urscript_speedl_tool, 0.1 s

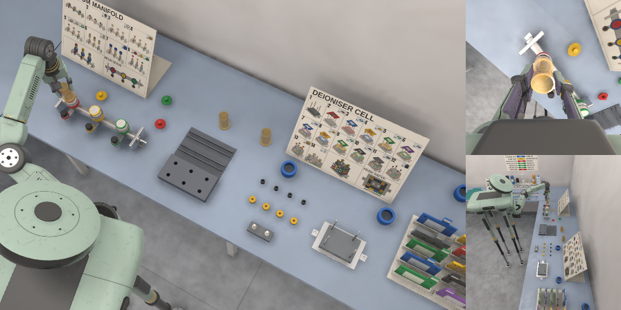R -641 1602 960, 0 100 0, 93 0 38, 36. Base. Camera 1771, -2 92 40, 100 2 0

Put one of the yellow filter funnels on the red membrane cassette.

speedl(in_tool([0.001, -0.002, 0.019, 0.00, 0.00, 0.00]), a=5)
rq_move(189)
set_base([0.000, 0.000, 0.00])
